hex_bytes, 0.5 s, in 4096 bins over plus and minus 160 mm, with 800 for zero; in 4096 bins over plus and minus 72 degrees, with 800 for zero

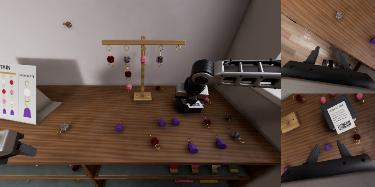R 203 336 401, 6 91 40, 98 1 -18, 56. L -338 317 150, -11 94 33, 94 0 33, 56. Base. Head -19 35. Camera 1248, 0 58 82, 100 0 0

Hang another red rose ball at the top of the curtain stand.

707DD0AC27E15DF86A7D78008008008008008007E5800800800800800
